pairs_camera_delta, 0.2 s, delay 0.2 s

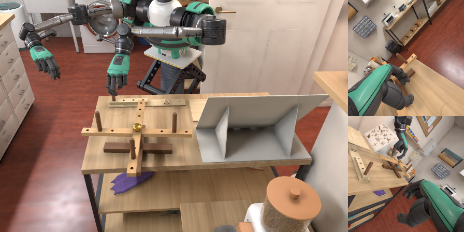R -520 -175 1203, 20 91 37, 63 17 -75, 44, tips 15 17 125, 24 77 125, 6 77 125, -10 40 66, -21 39 59. L -227 -105 1091, -4 80 59, 21 -57 79, 32, tips 15 -23 125, 23 -70 126, 6 -70 125, -10 -40 66, -21 -39 60. Base. Camera 757, 3 -80 -61

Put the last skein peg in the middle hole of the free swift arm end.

R: position x=+0 y=+0 z=+0 grip=-1 thumb thumb_x=+0 thumb_y=+0 thumb_z=+0 index index_x=+0 index_y=+0 index_z=+0 middle middle_x=+0 middle_y=+0 middle_z=+0 ring ring_x=+0 ring_y=+0 ring_z=+0 little little_x=+0 little_y=+0 little_z=+0 | L: position x=-33 y=-44 z=+83 rotation rx=+0.6 ry=+1.2 rz=-0.1 grip=-1 thumb thumb_x=+0 thumb_y=+0 thumb_z=+0 middle middle_x=+0 middle_y=-1 middle_z=+0 ring ring_x=+0 ring_y=-1 ring_z=+0 little little_x=+0 little_y=+0 little_z=+0
